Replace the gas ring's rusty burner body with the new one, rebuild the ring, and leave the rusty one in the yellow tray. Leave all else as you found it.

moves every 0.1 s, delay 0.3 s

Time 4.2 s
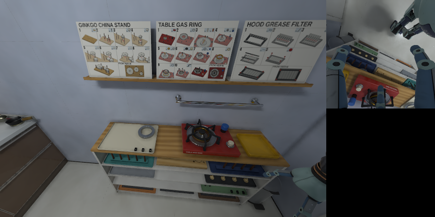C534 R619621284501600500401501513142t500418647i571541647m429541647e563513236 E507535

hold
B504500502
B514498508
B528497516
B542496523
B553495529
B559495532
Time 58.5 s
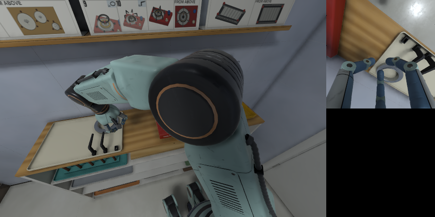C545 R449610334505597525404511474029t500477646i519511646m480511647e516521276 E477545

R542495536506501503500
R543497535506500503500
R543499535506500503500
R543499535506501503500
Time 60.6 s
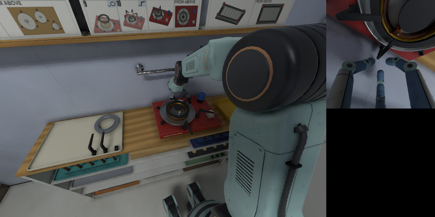C545 R520605393489584554403502477029t500477646i519511646m480511647e541516282 E477545

R500520509t500504500i497498500m505498500
R500512504
R500504501t500504500i496498500m505497500
R500501500t500504500i496498500m505497500
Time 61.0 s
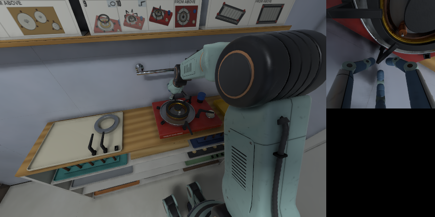C545 R519611397489584554402501478029t500477646i519511646m480511647e540519287 E477545

Rt500504500i496498500m505497500
Rt500504500i496498500m505497500
Rt500504500i496498500m505497499
Rt500499500i496498500m501499499
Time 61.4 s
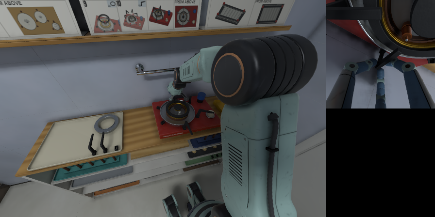C545 R519615398488583554402501478019t500482646i515509646m486508647e540521290 E477545

Rt500499500i496497500
Rt500505498i497497498m505496497
Rt500512495i490494493m513492493
Rt500517492i484490488m519489488
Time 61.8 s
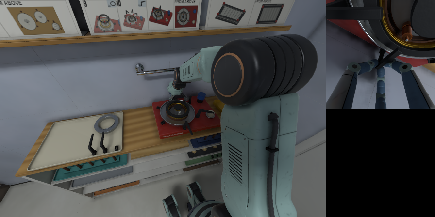C545 R519615398488583554402501478011t500485647i511507647m490507647e540521290 E477545

Rt500517491i484489488m517488488
Rm515488489
Ri489490492m512488490
R500499500t500517491i490490492
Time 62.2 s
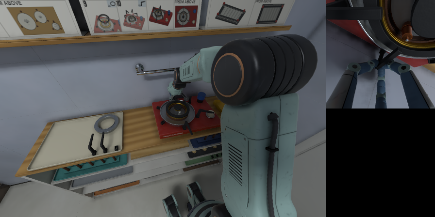C545 R519615398488583554402501478004t500486646i507506644m495505645e540521290 E477545

R500494500
R500487499
R500482499
R499481498i487491491m511487491
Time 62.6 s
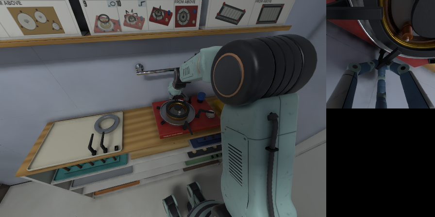C545 R520615398489584554402501478002t500486646i505505643m497505644e540521290 E477545

R495481491502499500500
R490483482503500499500m514489489
R483484470505500498500
R475488462506500498500
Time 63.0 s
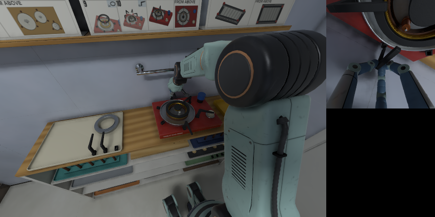C545 R519607398488583554402501478002t500486646i505505643m496505644e541519287 E477545

R467496461503500497500t500516491i487490490
R461504465498501496500
R459508468495501495500
R460508467495501494500
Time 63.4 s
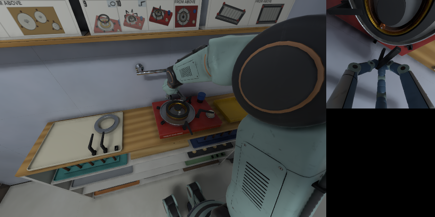C545 R510601384490579560403505478002t500487646i505505644m496505644e541513275 E477545

R461508466496500495500
R461508466496500495500
R461508467495501495500
R460508467495501495500
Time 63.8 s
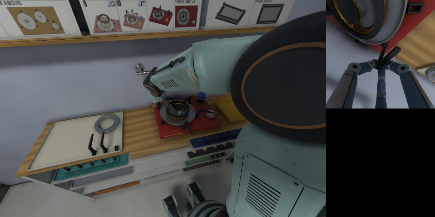C545 R493605370498583556403512479002t500486646i505505644m496505644e538512271 E477545

R461508466495500495500
R461508466495500495500
R460508466495500495500
R459509467495500495500
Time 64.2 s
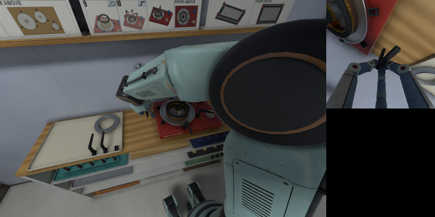C545 R476608355505586551404518479002t500486646i505505644m497505644e532514272 E477545

R458510469495500495500
R457510472496500495500
R457510473497500495500
R458511471497500496500
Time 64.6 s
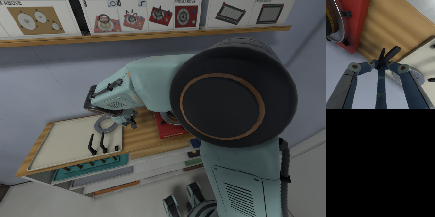C545 R458612340512589545405524478002t500486646i505505644m496505644e521518274 E477545

R464511466497500496500
R471509462498500496500
R479507467499500497500
R485505476499500499500
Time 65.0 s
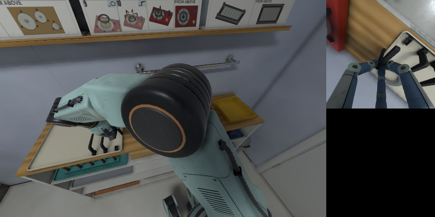C545 R440616328518590540407529477002t500486646i505505644m497505644e506526274 E477545

R492503487
R498500497499500500500
hold
hold
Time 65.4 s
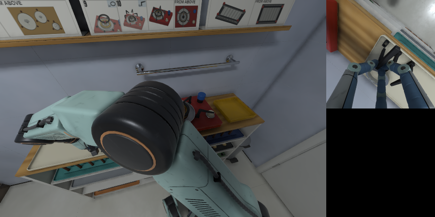C545 R432619315522589539408533476002t500486646i505505644m497505644e497531271 E477545

hold
R502501499500501500500
R504502499
R505503499499501500500
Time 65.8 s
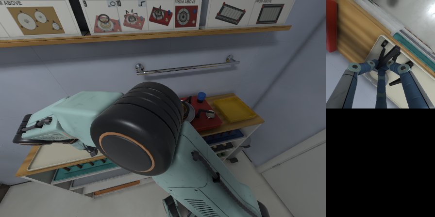C545 R432619315522590538408532476002t500486646i505505644m496505644e496531270 E477545

R505503500499501500500
R505502500499501500500
R505502499500502500500
R505503499
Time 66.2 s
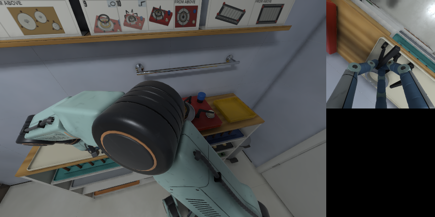C545 R433620315522590537408532477002t500486646i505505644m497505644e497531271 E477545

R504503499499501500500
R503503500
hold
R500502500
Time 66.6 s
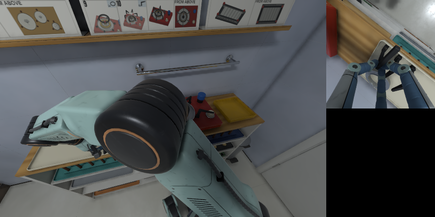C545 R436622314523590537408532479002t500486646i505505644m497505644e498530271 E477545

R500502500
R500503500
R500503500
R500500500
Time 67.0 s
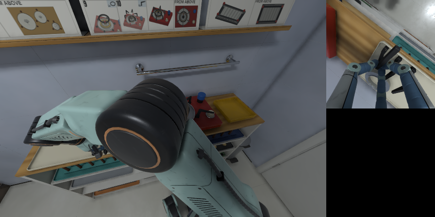C545 R436623314523590536407532479002t500486646i505505644m496505644e498530271 E477545

hold
hold
hold
hold
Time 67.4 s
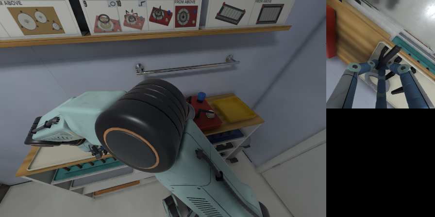C545 R436623314523590536408532479002t500486646i505505644m497505644e498530271 E477545

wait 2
R498500502501500502500
R496500504502500504500
R498500503502500506500
R501500501502500509500
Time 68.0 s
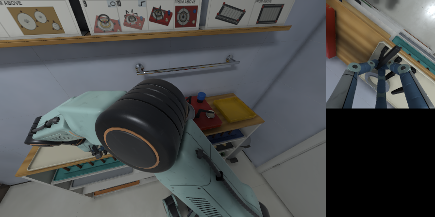C545 R436623314523590536408532479002t500486646i505505644m496505644e498530271 E477545

R505500499504500511500
R509501497504500512500
R510502496503500511500
R509502496503500509500
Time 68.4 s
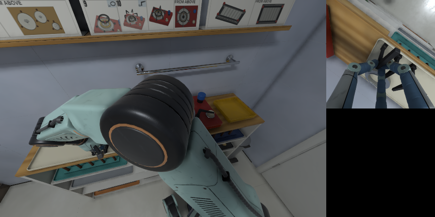C545 R435623315515591538405524480002t500486646i506505644m496505645e501528271 E477545

R505502497
hold
R500500500
hold
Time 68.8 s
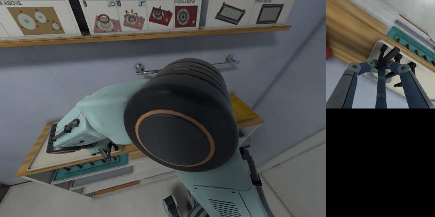C545 R438624314501590544402510481002t500486646i506505644m496505645e509522269 E477545

hold
R501502500
R501504499
R501505499
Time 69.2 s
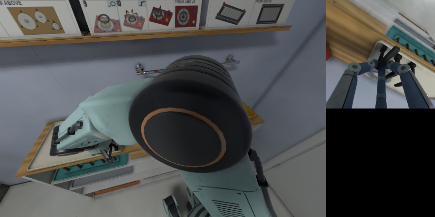C545 R439624314500590544402509481002t500486646i506505644m496505644e510521269 E477545

R501504499t500512494i490493493m511491492
R501503500t500504498i497497498m504497498
R501501500t500499500i501500500m499500500
Rt500497500i503502500m497502500
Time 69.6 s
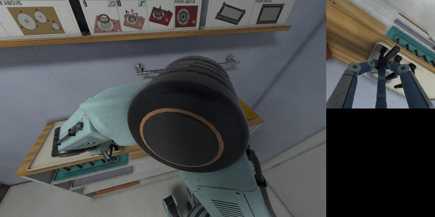C545 R439626314500590544402509481002t500487646i505505643m497505644e510522269 E477545

Rt500496500i504502500m496502500
Rt500491499i509505501m489505500
Rt500493500i510505502m489505501
Rt500497500m490504501
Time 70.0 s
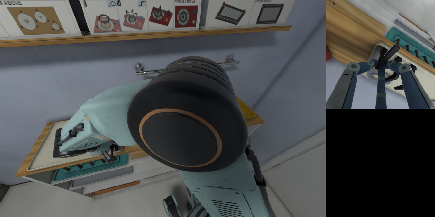C545 R439626313500590544402509481007t500484647i508506644m494506645e509522269 E477545

R500498499i505502501
R502488494
R505477489500501500500m499500501
R513471491500503500500
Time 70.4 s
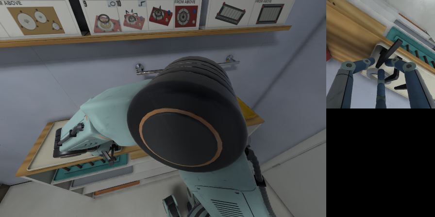C545 R439626314500590544402509481027t500476646i517511646m483511646e509522269 E477545

R521472499500505500500
R530477514499508500500
R537484526499510500500
R541487532500512500500
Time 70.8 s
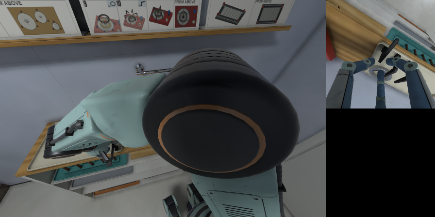C545 R442618310501590544402509483030t500477647i519512646m480512647e515518266 E477545

R541488534500513500500
R541489534500512500500
R542490534501512500500
R542492534501513500500
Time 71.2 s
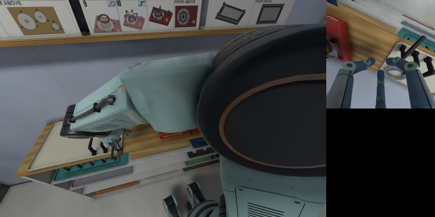C545 R458610319506590543400508497030t500477647i519512646m481512647e526514266 E477545

R542495535501513500500
R542497535502513500500
R543499535503512500500
R542500535503512500500
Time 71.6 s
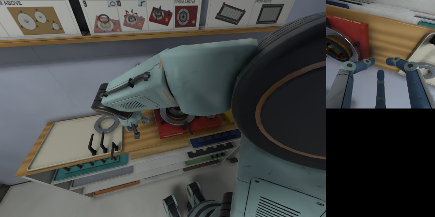C545 R476606334513590541401507515030t500477647i519512646m481512647e534512266 E477545

R542500535503513500500
R542500535503513500500
R542500535502512500500
R542501535502512499500
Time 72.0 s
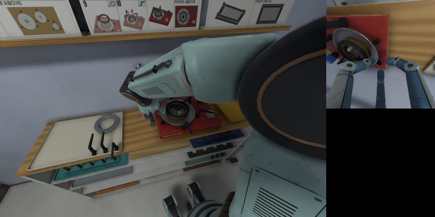C545 R495605349520589541406505533030t500477647i519512646m481512647e537511268 E477545

R542501535503512499500
R542501535503513500500
R541500535503513500500
R542501536503512500500
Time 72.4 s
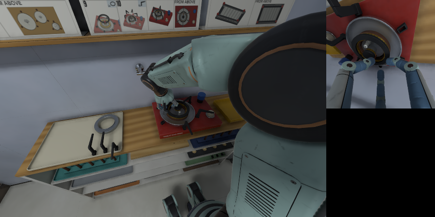C545 R514605364527588538414504550030t500477647i519512646m481512647e538513272 E477545

R540502534503511499500
R533502527503509499500
R523502520502507499500
R512501511
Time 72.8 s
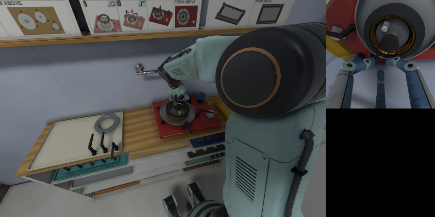C545 R533605379533587536425502566030t500477647i519512646m481512647e538516281 E477545

R503501503501501500500
R500500500
hold
R500502501
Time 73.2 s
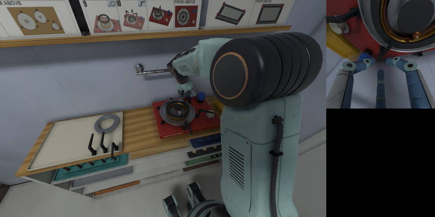C545 R543606387537586534432501573030t500477647i519512646m481512647e539520288 E477545

R504509505
R508516508500500499500
R509519508
R507518505t500505500i497498501m505497500
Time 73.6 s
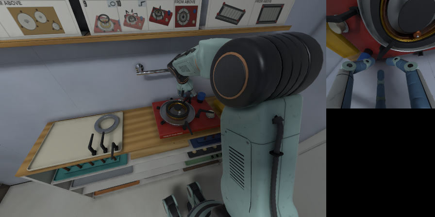C545 R544606388537586535432500573030t500477647i519512646m481512647e539520288 E477545

R503512502
Rt500505500i496497500m505497500
R500501500t500505500i495497500m505497500
Rt500505500i495497500m505497500
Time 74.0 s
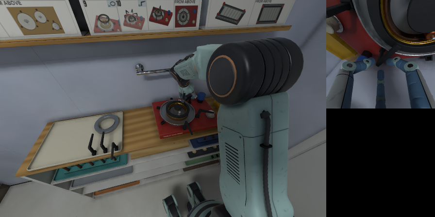C545 R547613391538586534432501573028t500478647i519511646m481511647e539522292 E477545

Rt500505500i495497500m505497500
Rt500503500i495497500m505496500
Rt500501499i499499499m502498499
Rt500507496i492495495m508494494
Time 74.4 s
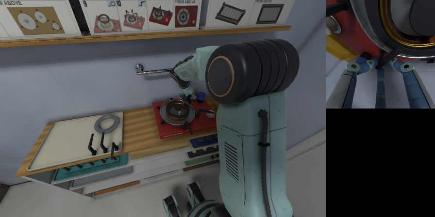C545 R547615391538586535432501573015t500485647i514508647m488508647e539523293 E477545

Rt500514493i486491490m515490489
Rt500518491i482488488m518488487
Rt500517491i487489491m514488490
hold
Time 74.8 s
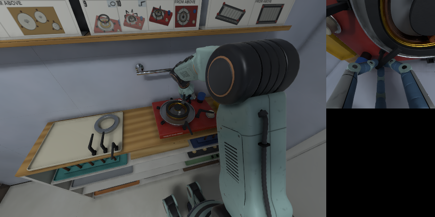C545 R547615391538586535432501573009t500486647i510507646m491506647e539523293 E477545

Rm513488490
Ri489489491
R499499500
R499493500
R499487499i489488491m512487490
R500482499
R499481499
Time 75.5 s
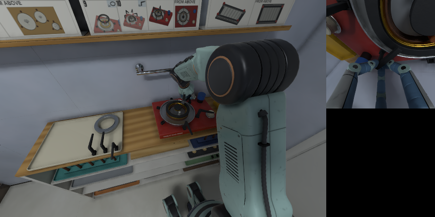C545 R547615391538586534432501573004t500487646i507505645m495505645e539523293 E477545

R492480494i492488492m509486491
R484481487500500498500
R473482479500500496500t500518490i492488493m507486492
R464483472499501494500
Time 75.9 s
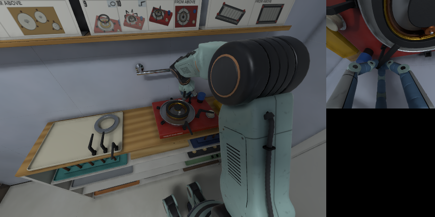C545 R547608390538586535432500573002t500487647i505505644m497505644e539521290 E477545

R459486469498501493500
R457491469496501493500i492488492m514490489
R456496469494501493500i485492489m514490489
R455501470493501492500
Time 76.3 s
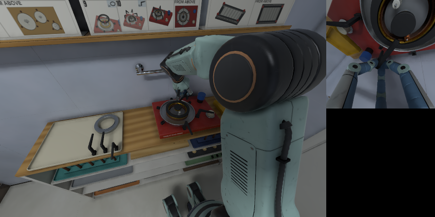C545 R536600382542584534432504574002t500486647i506504644m496504644e537518284 E477545

R455507471493501492500
R456512471494502493500
R459518472494502493500
R463522473495501494500
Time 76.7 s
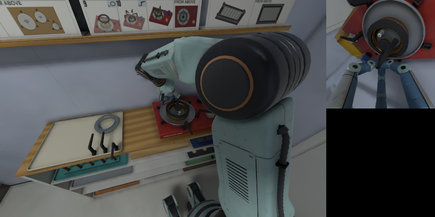C545 R517598369552581528434516574003t500486647i507504644m496505644e530519282 E477545

R470521479496501495500
R479515485
R489508492499500499500
hold
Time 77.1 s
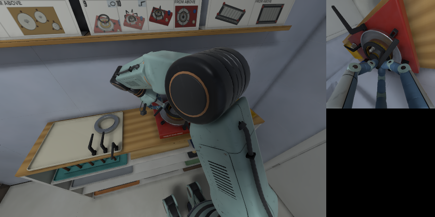C545 R500605356560577521438529573003t500486647i507504644m496505644e519525286 E477545

hold
hold
R501499502497503503500
R502498504495507507500
